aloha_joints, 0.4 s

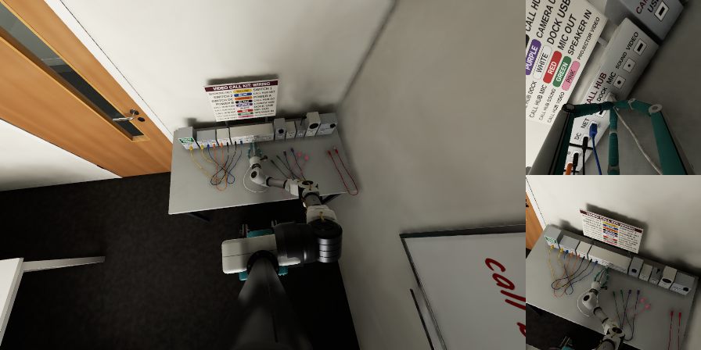R joints 39 15 -92 57 -49 -55 -54, 723 -26 41, 97 0 -25, -25 0 -97, 3, tips 0 -6 198, 8 5 199, -7 4 199. Torso joints 483. Base. Camera 31 -12 1202, 36 -4 -93, -13 -99 0
[0.673, 0.270, -1.608, 0.989, -0.854, -0.952, -0.940, 0.02, 0.000, -0.006, 0.198, 0.008, 0.005, 0.199, -0.007, 0.004, 0.199, 0.483, 0.000, 0.000, 0.000]

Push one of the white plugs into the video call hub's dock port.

[0.690, 0.257, -1.605, 0.948, -0.852, -0.925, -0.927, 0.00, 0.000, -0.003, 0.198, -0.001, -0.001, 0.196, 0.001, 0.000, 0.196, 0.483, 0.000, 0.000, 0.000]
